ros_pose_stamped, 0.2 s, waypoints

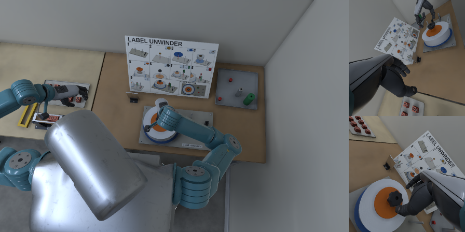R 347 -104 154, -7 -1 -100, 95 31 -7, 39, tips 14 10 124, 15 83 126, 6 44 71. L 356 257 203, 0 0 -100, -67 75 0, 43, tips 15 -18 124, 21 -76 126, 4 -75 126. Base. Camera 34 -185 1077, 32 3 -95, 10 -100 0
right_pose: {position: {x: 0.3468, y: -0.1041, z: 0.1545}, orientation: {x: -0.589, y: -0.808, z: 0.024, w: 0.024}}
right_gripper: {position: 0.0388}
right_thumb: {thumb_x: 0.0139, thumb_y: 0.0100, thumb_z: 0.1239}
right_index: {index_x: 0.0154, index_y: 0.0835, index_z: 0.1256}
right_middle: {middle_x: 0.0063, middle_y: 0.0440, middle_z: 0.0706}
left_pose: {position: {x: 0.3559, y: 0.2568, z: 0.2029}, orientation: {x: -0.357, y: 0.934, z: 0.001, w: 0.002}}
left_gripper: {position: 0.0428}
left_thumb: {thumb_x: 0.0148, thumb_y: -0.0178, thumb_z: 0.1244}
left_index: {index_x: 0.0212, index_y: -0.0758, index_z: 0.1255}
left_middle: {middle_x: 0.0038, middle_y: -0.0754, middle_z: 0.1259}
base: {forward: 0.0000, left: 0.0000, turn_left: 0.000}

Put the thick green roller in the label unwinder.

right_pose: {position: {x: 0.3836, y: -0.1311, z: 0.1656}, orientation: {x: -0.598, y: -0.801, z: 0.022, w: 0.022}}
right_gripper: {position: 0.0383}
right_thumb: {thumb_x: 0.0143, thumb_y: 0.0098, thumb_z: 0.1239}
right_index: {index_x: 0.0160, index_y: 0.0838, index_z: 0.1255}
right_middle: {middle_x: 0.0063, middle_y: 0.0432, middle_z: 0.0736}
left_pose: {position: {x: 0.3560, y: 0.2566, z: 0.2029}, orientation: {x: -0.357, y: 0.934, z: 0.002, w: 0.002}}
left_gripper: {position: 0.0423}
left_thumb: {thumb_x: 0.0149, thumb_y: -0.0178, thumb_z: 0.1244}
left_index: {index_x: 0.0210, index_y: -0.0753, index_z: 0.1255}
left_middle: {middle_x: 0.0038, middle_y: -0.0755, middle_z: 0.1258}
base: {forward: 0.0001, left: -0.0001, turn_left: 0.000}
